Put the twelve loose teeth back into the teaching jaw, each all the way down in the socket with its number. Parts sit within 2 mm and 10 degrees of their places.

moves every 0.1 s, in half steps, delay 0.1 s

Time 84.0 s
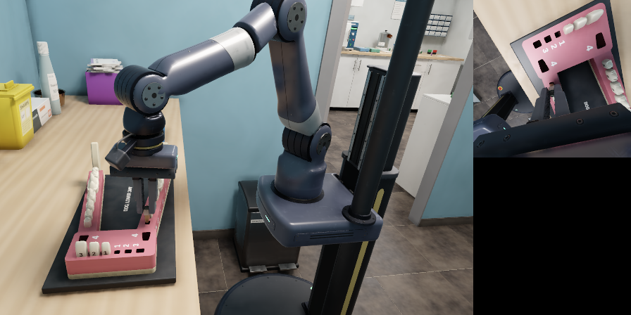C525 R463595377500600500400500494011e521504431

R501510502
R501510502
R501510502
R501510502
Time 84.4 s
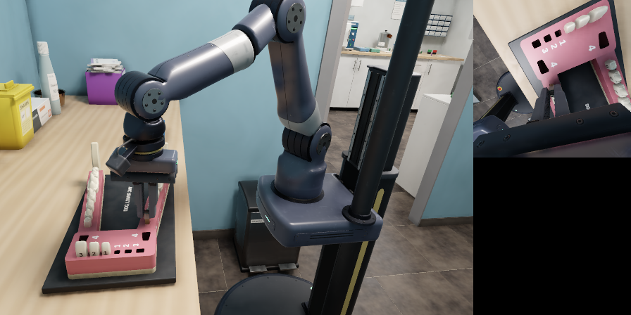C525 R463598377500600500400500494011e520504431

R501508502
R501508502
R501508502
hold
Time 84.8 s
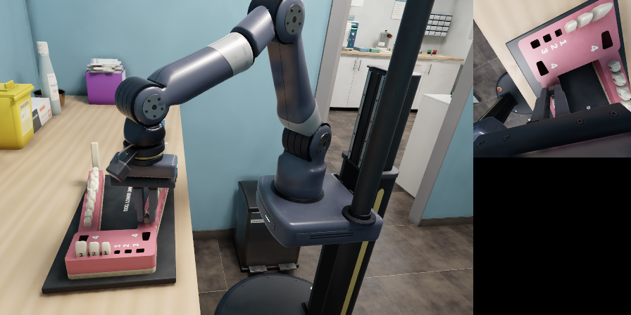C525 R463600377500600500400500494011e520505430

hold
R501500504500500500520
hold
hold
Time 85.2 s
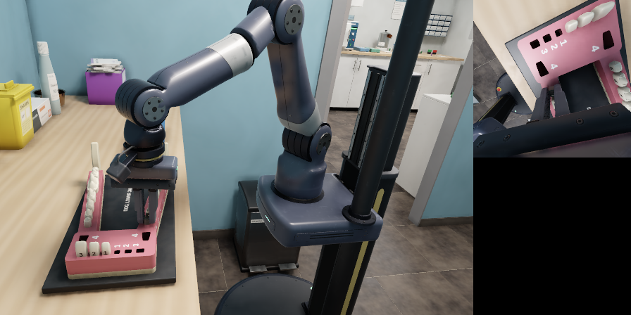C525 R463600377500600500400500494012e519505430

R501498502
hold
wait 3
R501484502
R501468504
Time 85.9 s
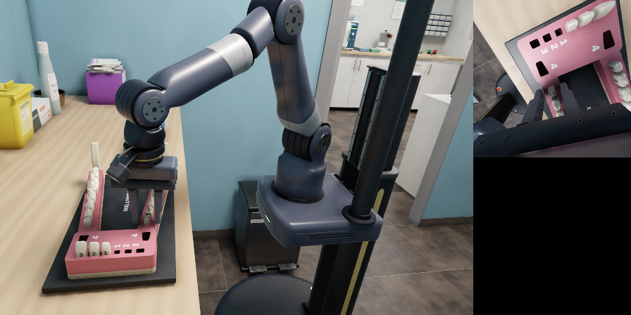C525 R463601377500600500400500494031e519505430

R500454513
R496446525
R491446550
R487454575
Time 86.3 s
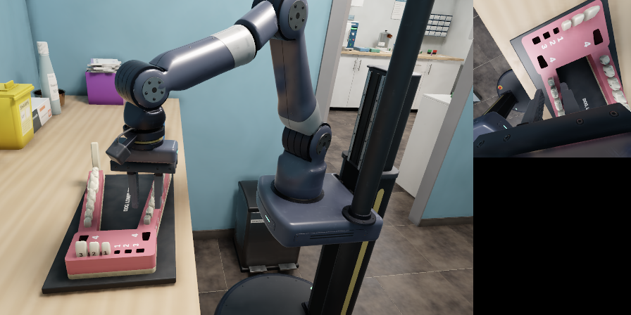C525 R463593378500600500400500494031e522503433

R483466594500498500500
R482472602500496500500
R480480603502496499500
R480484603
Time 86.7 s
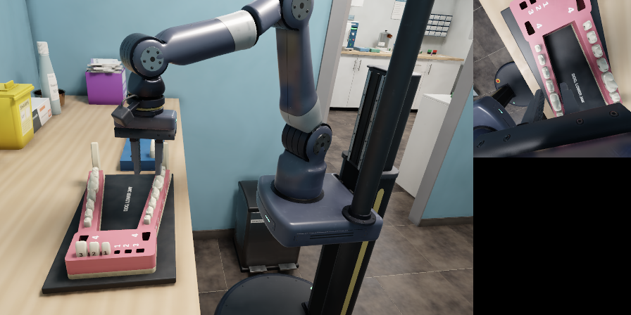C525 R459583398500600499400500493031e526498444

R480488603500498500500
R481488605500496500500
R481490605502496499500
R481492605
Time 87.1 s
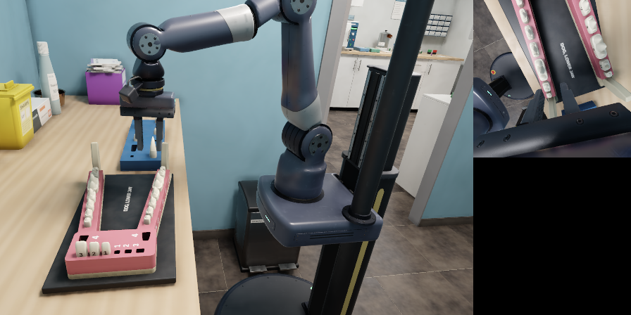C525 R455581418500600499400500491031e529495452

R480496603500498500500
R479496606500496500500
R480498603503496501500
R480498603503496501500
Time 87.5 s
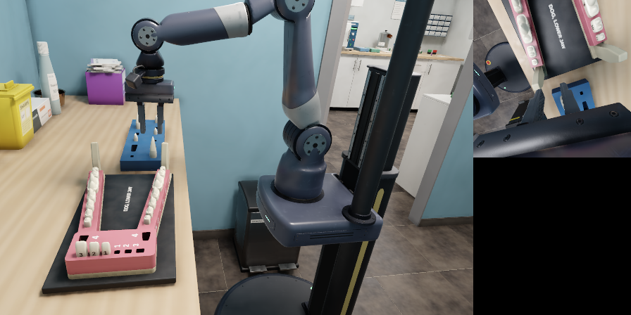C525 R450579444501600499401501488031e529495459

R480500601
R480502603500498500500
R481504605500496500500
R480504603
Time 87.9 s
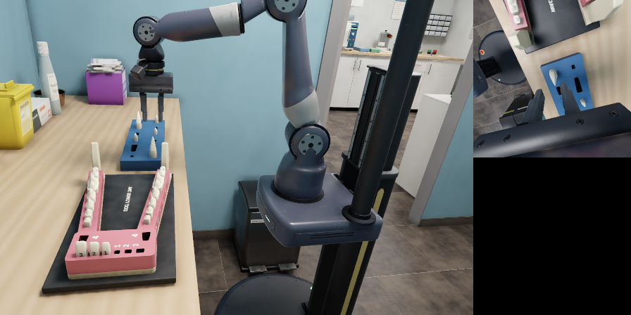C525 R446579463500600500401500486031e526495464

R482506601502498499500
R480508601502498499500
R480514603502496499500
R482518596
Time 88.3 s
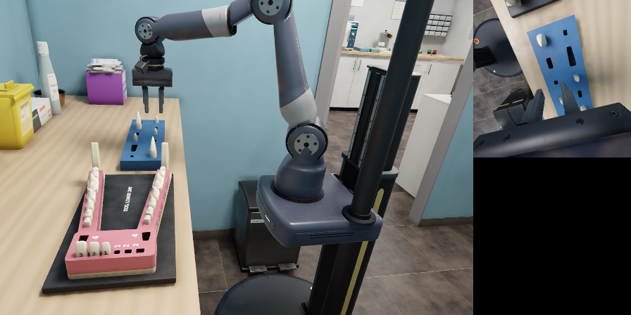C525 R441581489501600499401501483031e520498471

R485524580
R489530562501500502500
R494530536
R499526513
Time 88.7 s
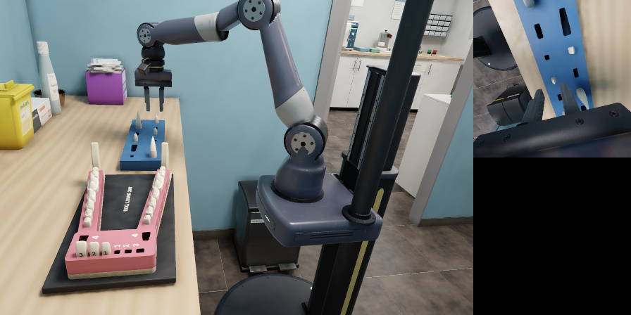C525 R437587507501600499402500482031e513503479

R501514502
hold
hold
hold
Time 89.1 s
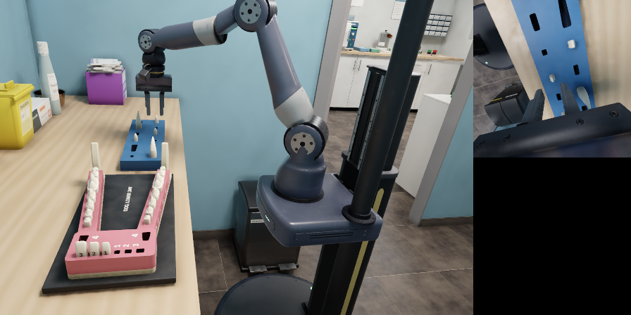C525 R437590509500600500402500482031e512504480

hold
hold
R501500497
hold
R501500497
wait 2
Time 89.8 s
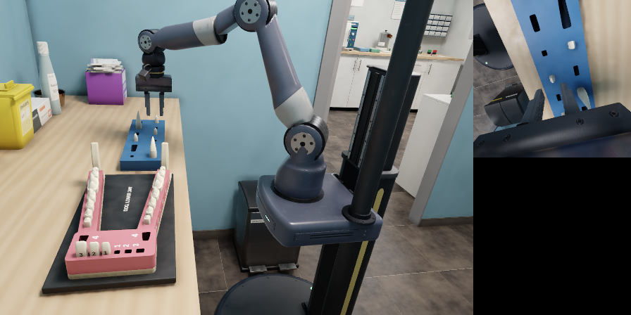C525 R437590508500600500402500482031e512503480

R502508499
R500520500
R500536500
R500544500
R500544500
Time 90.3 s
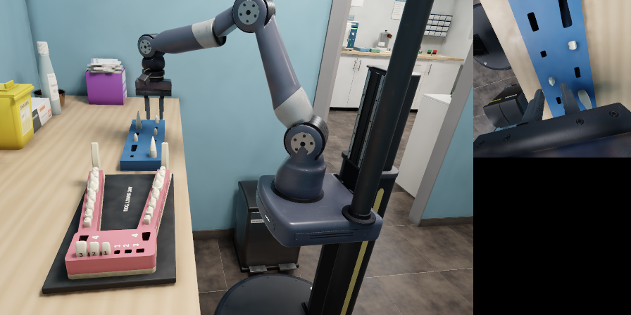C525 R437594508500600500402500482031e510504480

R502540499
R502532499
R503522501
R501514502
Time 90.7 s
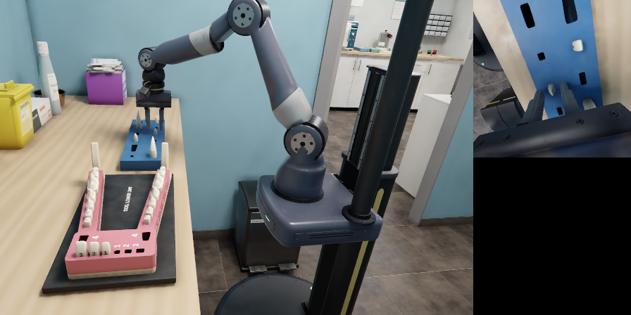C525 R437603508500600500402500482031e507506482

R500506500
hold
R502500499500500500469
hold
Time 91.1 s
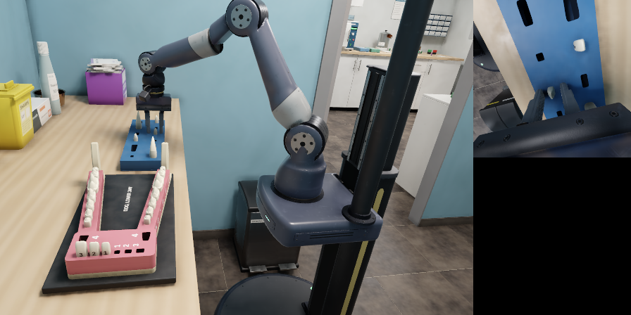C525 R436606508500600500402500482031e507507482

hold
hold
hold
hold
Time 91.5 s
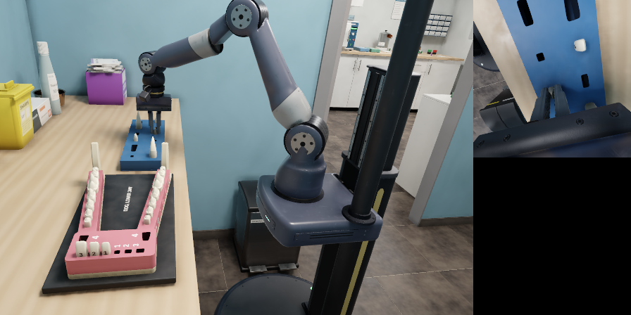C525 R437606508500600500402500482011e507507482

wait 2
R500484500
R500466500
R502448499
R502436495
R505436479500498500500
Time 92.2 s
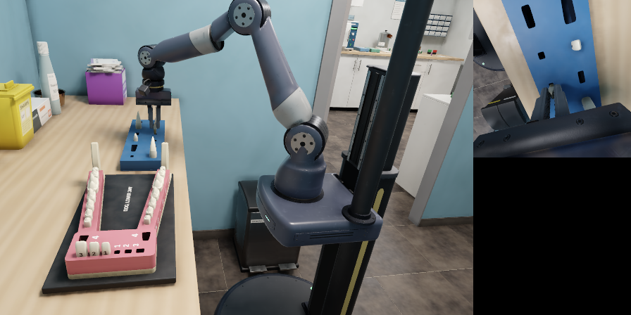C525 R437600508500600500402500482011e509506481

R507444457500494500500
R510452428500486500500
R514464405500478500500
R514474395500470500500
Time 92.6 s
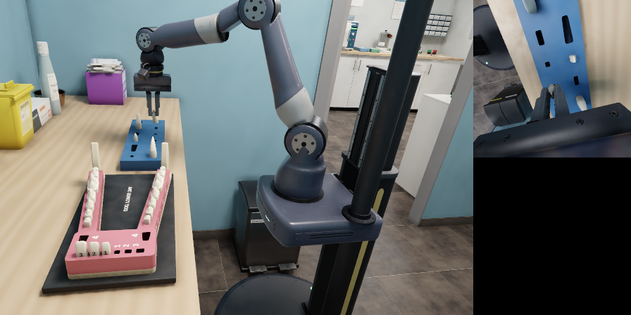C525 R437588501500600500402500479011e515501476

R514480395500466500500
R514486395499466498500
R516488392497464499500
R516490392498464501500
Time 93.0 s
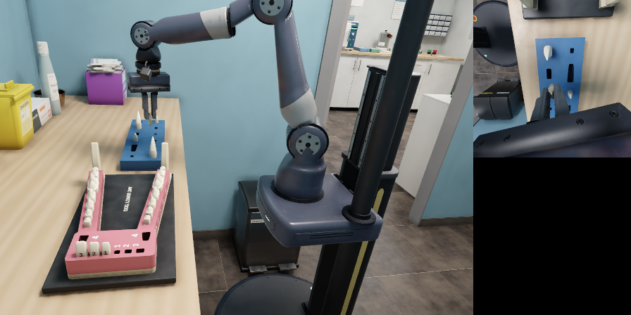C525 R441583475500600501411501454011e521497467

R516492394500466500500
R514494393500464500500
R513496391497464499500
R513496391497464499500
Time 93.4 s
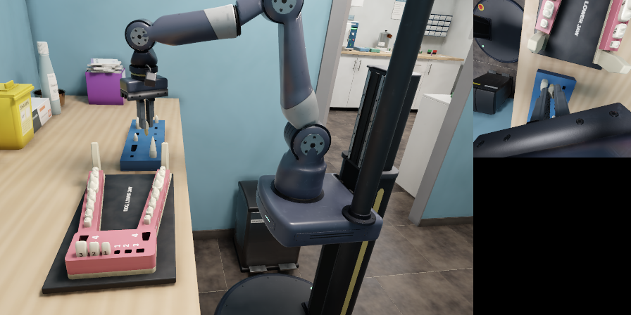C525 R443581454500600501425501434011e524496460

R514498393498464501500
R514498393498464501500
R514500393500466500500
R514500393500466500500
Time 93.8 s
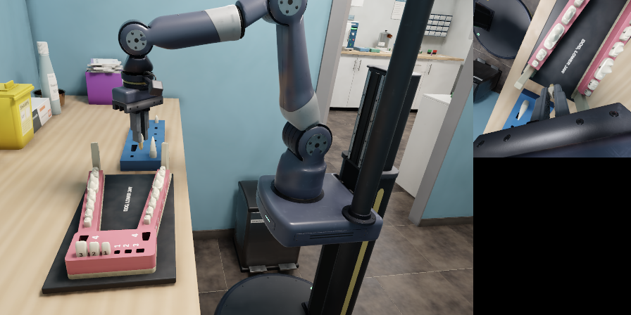C525 R447581427500600500449500414011e524497453

R514502393498464501500
R514502395497464499500
R514504393499464498500
R514506393500464500500
